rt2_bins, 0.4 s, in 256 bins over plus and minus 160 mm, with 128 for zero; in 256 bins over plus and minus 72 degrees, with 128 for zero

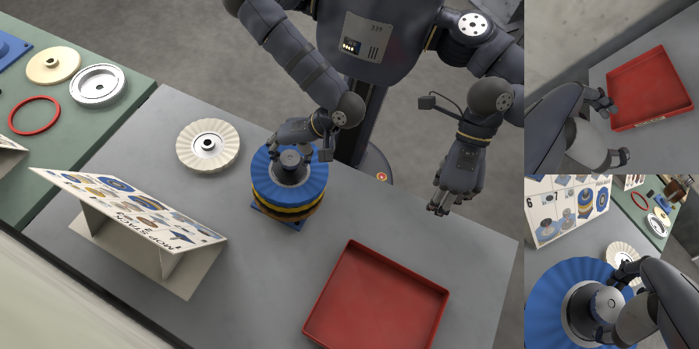R 477 -29 212, 1 0 -100, 21 -98 0, 56, tips 15 11 125, 24 83 126, 7 82 126, -10 40 66, -22 39 59. L 449 301 270, 0 0 -100, -98 -19 0, 50, tips 15 -15 124, 24 -79 125, 7 -80 125, -10 -40 66, -21 -39 59. Base. Camera 948 176 994, -44 -27 -86, -48 88 -3

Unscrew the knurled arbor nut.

0 128 127 127 127 128 97 138 128 131 128 128 124 128 128 129 127 128 128 128 128 128 128 128 128 128 128 128 128 123 128 128 128 128 128 128 128 128 128 128 128 128 128 128 128 128 128 128
